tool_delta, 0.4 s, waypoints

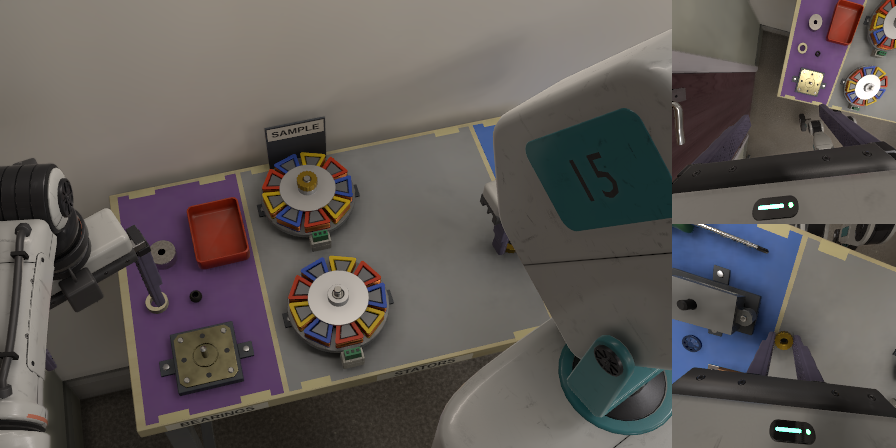R 270 1127 677, 0 100 0, -92 0 -39, 33. L -278 856 404, 0 100 0, 82 0 57, 128. Camera 1140, -1 85 53, 100 1 0

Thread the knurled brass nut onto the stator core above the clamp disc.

R500507474500500497492
